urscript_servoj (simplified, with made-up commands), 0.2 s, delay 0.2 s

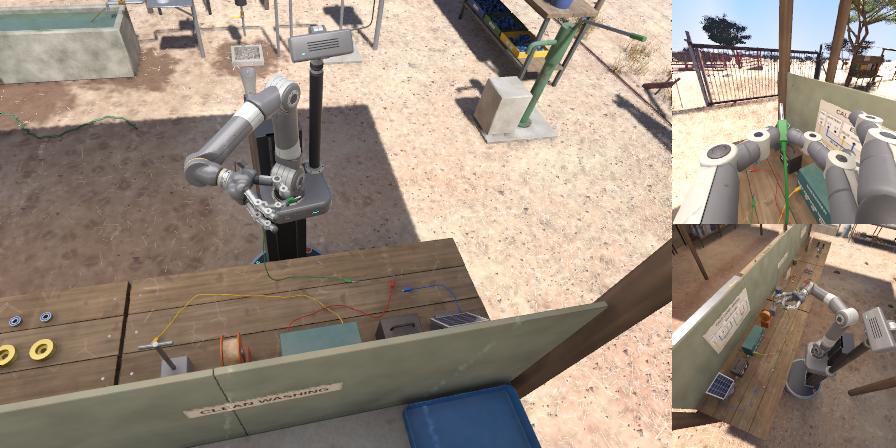R joints 44 -7 -12 113 24 136 -70, 426 -96 632, 58 81 -12, 81 -58 -2, 8, tips 0 -17 175, 30 94 177, 0 14 177, -30 94 176. Torso joints 845. Camera 1230 -258 1554, -57 24 -79, 32 94 6
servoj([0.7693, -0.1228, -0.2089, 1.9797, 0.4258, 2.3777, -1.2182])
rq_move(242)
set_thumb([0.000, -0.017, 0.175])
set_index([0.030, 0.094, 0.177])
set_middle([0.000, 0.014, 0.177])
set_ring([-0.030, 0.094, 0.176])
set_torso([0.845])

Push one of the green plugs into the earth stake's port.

servoj([0.8392, -0.0369, -0.2599, 2.0475, 0.4991, 2.1040, -1.1990])
rq_move(255)
set_thumb([0.000, 0.013, 0.158])
set_middle([0.000, -0.030, 0.149])
set_ring([-0.030, 0.093, 0.177])
